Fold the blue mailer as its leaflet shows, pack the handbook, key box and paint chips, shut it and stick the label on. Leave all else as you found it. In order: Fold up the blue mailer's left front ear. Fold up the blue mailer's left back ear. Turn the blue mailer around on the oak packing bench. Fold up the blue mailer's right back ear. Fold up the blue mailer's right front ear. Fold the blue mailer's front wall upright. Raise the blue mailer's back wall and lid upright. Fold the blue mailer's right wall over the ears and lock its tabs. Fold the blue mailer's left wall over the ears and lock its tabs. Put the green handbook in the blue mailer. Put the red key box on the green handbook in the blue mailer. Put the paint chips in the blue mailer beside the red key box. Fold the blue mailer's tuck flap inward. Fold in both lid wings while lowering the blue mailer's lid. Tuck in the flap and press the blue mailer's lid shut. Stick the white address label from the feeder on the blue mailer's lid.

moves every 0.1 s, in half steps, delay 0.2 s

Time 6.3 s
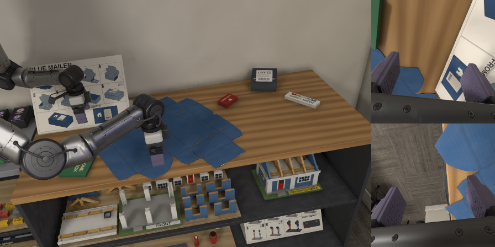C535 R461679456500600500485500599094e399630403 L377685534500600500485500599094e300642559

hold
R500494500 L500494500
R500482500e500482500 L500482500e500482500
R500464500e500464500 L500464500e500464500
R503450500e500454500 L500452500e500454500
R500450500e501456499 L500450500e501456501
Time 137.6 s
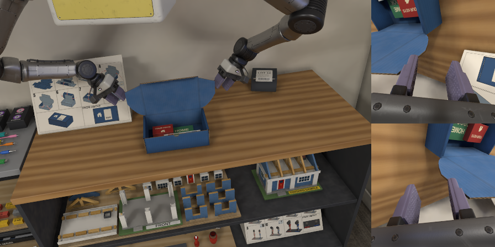C535 R521669544443582496430449451044e583583491 L420669534557582507422552535045e330600490

R480504470525470501500 L525504477528528504500
R475504471527470499500 L532504475525528504500
R470504474525470501500e500500494 L535504481525530504500
R468502478523470501500 L534502487524530505500
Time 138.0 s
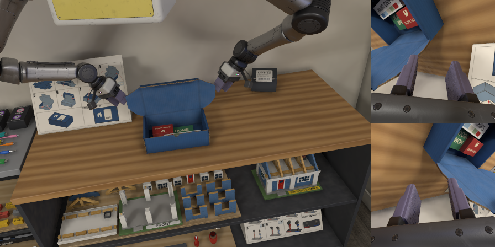C535 R519669538443582500445461426044e585581486 L423669528557581512432539562045e331600488

R468498489520470501500 L533498494521530505500
R469498493518470499500 L530496499518530505500
R467496500518470499500 L530494505517530503500
R466496502517468500500 L529494508517530503500
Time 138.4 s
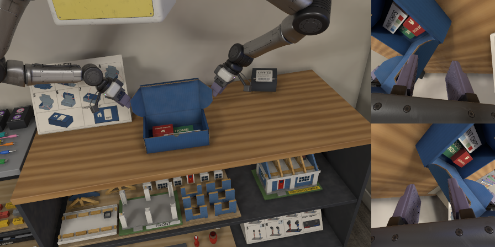C535 R514669534443582500460472412044e585582486 L429669526556582512444527579045e333602490

R469496505517468500500 L528494512517532503500
R470494509518468502500 L526494514516532502500
R473494512518468502500 L524494516517532500500
R474494511517470500500 L522494515518530502500
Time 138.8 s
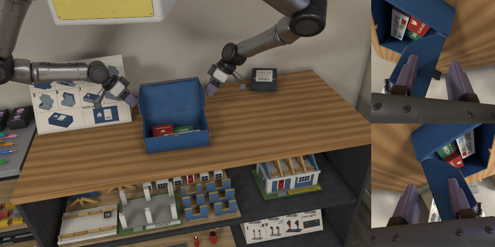C535 R508668534443582498481484403044e583584489 L435668527556582509463515592045e336605497

R479494509517472500500 L518494513517528503500
R483496502518476502500 L515496505516524502500
R490500487518486502500 L512500489517514500500
R497504470520496501500 L509504469520504501500
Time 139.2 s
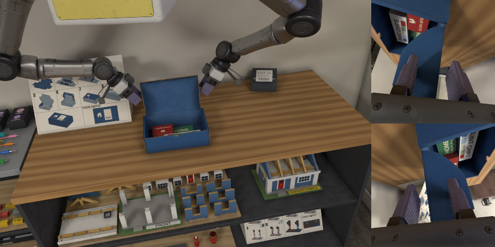C535 R503667537443582495504497400044e581585493 L439667530557582507484503599045e337606506

R501508463527500502500 L508508462527500502500
R501512466534500504500 L505510468534498504500
R502514470537500504500 L504514472537498504500
R502516470537500504500 L502516470538500503500
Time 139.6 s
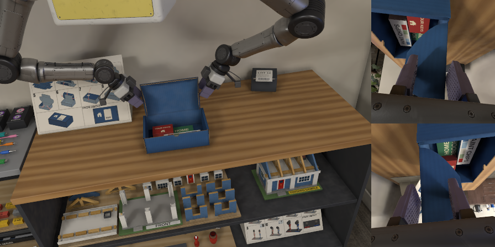C535 R502668532442582505510513401045e582585487 L441667526556581515491487599045e339607500

R502516473537500504500 L502518473537500504500
R501518475534502504500 L502516473534498504500
R502518479530502502500 L502516479530498502500
R499516482524500502500 L502516482527500502500
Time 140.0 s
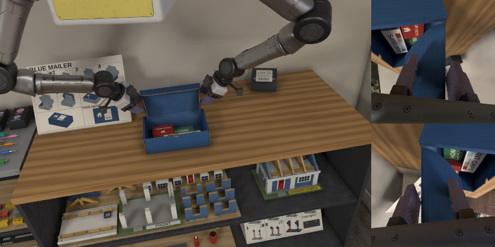C535 R503670526440575526510539408045e583585477 L442670520554576537492461592045e343608482

R500514486521500502500 L502514487524500502500
R500514489521500502500 L502512487520498501500
R500516489520500501500 L502514487518498502500
R500516489518500502500 L500514489518500502500e536492444
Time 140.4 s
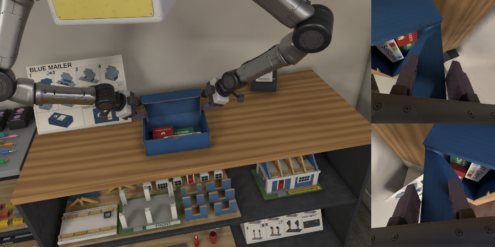C535 R503674522438567541508557418045e579588465 L442674516553567553492442581045e350606464

R500516489518502502500 L502514490518500502500e543490443
R500516492520502501500 L499514490518498502500e548488443
R500518489520500501500 L500516486520498503500e538494461
R500518489521500502500 L500518489521500502500e514506498
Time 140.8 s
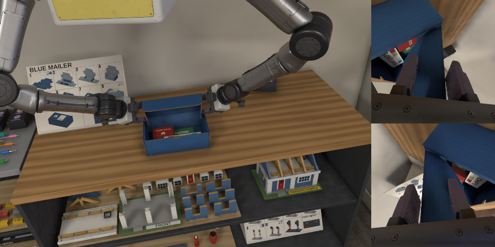C535 R504676520437560550507569428045e576591459 L442676515552560561493432573045e359604452

R500518492521500502500 L502518490521500502500
R499518493521500502500 L500518492524500502500
R500516494518500502500 L500514494520500501500
R499510496513502502500 L500510497513502502500
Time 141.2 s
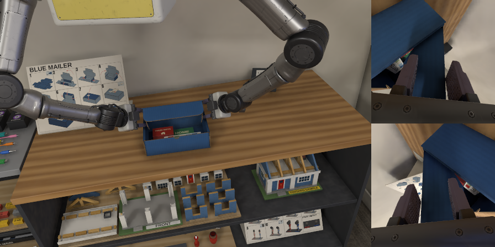C535 R504679518437551558506578437045e573593456 L442679512551552569494423563046e361605453

R499506499 L501506499506500500500
R499504499503500500500 L501502499503500500500
hold
hold
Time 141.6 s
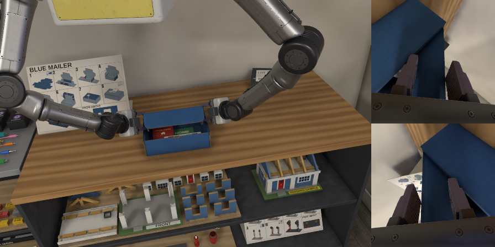C535 R504682517436545563505584445045e569596454 L442682511550545574495416555045e360608458

R527488499492504494500
R551472496485508487500
R550456483479512481500
R526446470475514479500
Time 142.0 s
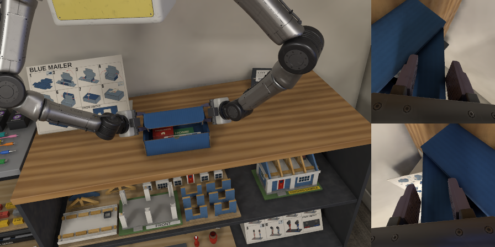C535 R507680517439548562506582443044e573592452 L442681511550545574495416554046e360608458

R510440461474514478500 L499502499
R503440459474514478500
R481448460474514478500
R457458461475514477500
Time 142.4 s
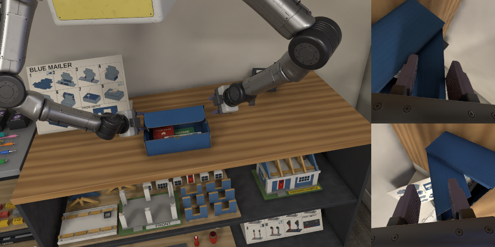C535 R512670512451565558512571430044e571585437 L443681511551544574495416554046e360608458

R433472464475516477500
R419482469475516477500
R409498479475514479500
R403510484477512481500
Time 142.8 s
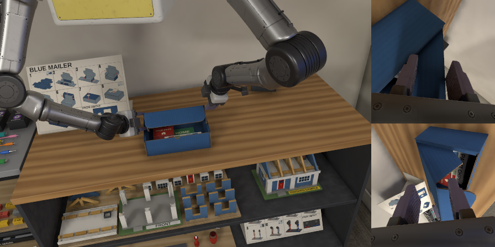C535 R505661504469582548514554417044e550585416 L443682511550545574495416554046e360608459

R398520489479512481500
R400526490481510482500
R418534489483510485500
R442540488486508488500e406510514
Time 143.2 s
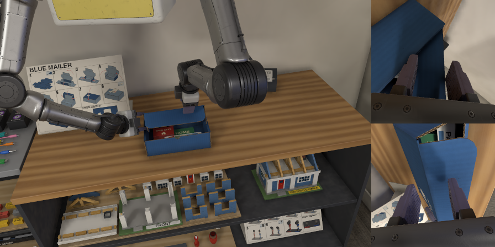C535 R485662500486592536512537408044e518594410 L442682511550545574495416554045e360608458

R471534486489504491500
R490524490493502496500
R502512493
hold
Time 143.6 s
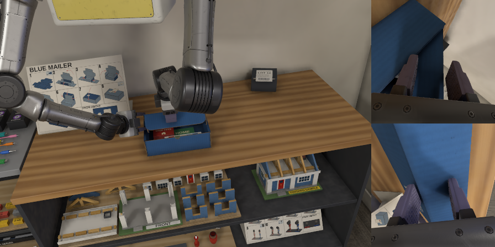C535 R471669497497596526510527404045e497597412 L442682511550545574495416554045e360608458

hold
L473496501492500500500
L449494504483500500500
R499502499 L449494518475498499500
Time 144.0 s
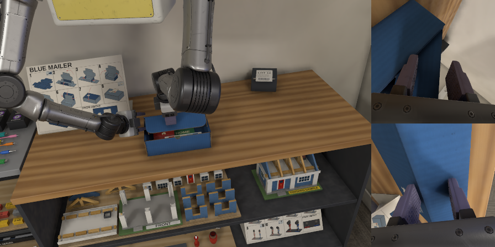C535 R471671497498597525510525404045e497597412 L442682511550545574495416554045e360608458

L469492534470498498500
L488490534475500496500e511486471
L494490528482500495500e485500517
L498494530483500497500e457512562
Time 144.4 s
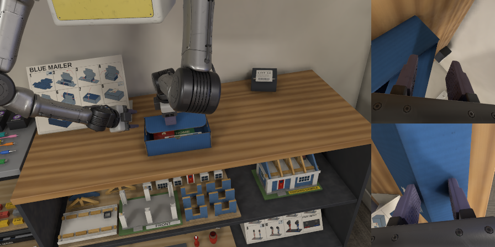C535 R471671496497597525510526404045e497597412 L434680515550556566494427568045e355603453

L498496530482500498500
L499494534476500498500
L500492547468500498500
L510494554462500497500
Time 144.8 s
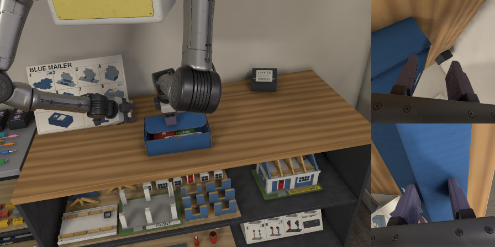C535 R472671496498597525510525404045e497596412 L433679521552563558492436577045e349604462

L527500552461500496500
L542504548461500496500
L551506548461500496500
L557512543459500497500
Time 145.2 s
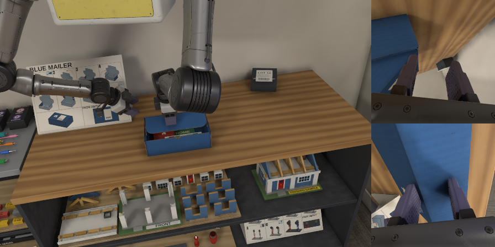C535 R471671496497597525510526404045e497596412 L435677531554574541491458590045e341608490

L564522536461500496500
L568536529461500496500
L572544520461500496500
L562550507466500496500
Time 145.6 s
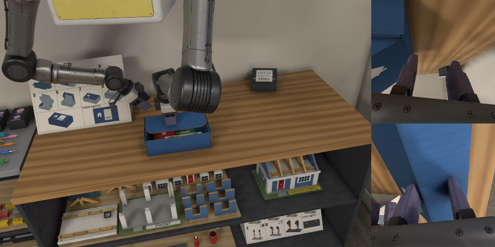C535 R472671496498597525510525404045e497596413 L449681542556581516490488599045e352612518

L544552494472500496500
L525548482476500498500
L513538485483500500500
L506524489492500500500
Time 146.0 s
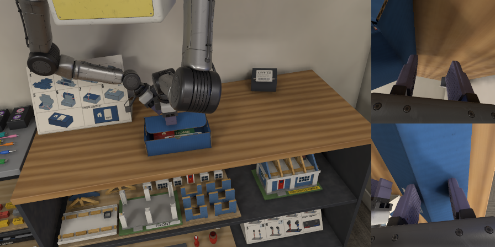C535 R472671496498597525510525404045e497596413 L460691543558581498490510599045e363614527

hold
hold
R500502500 L500500500
R501508507503500500500 L501500499
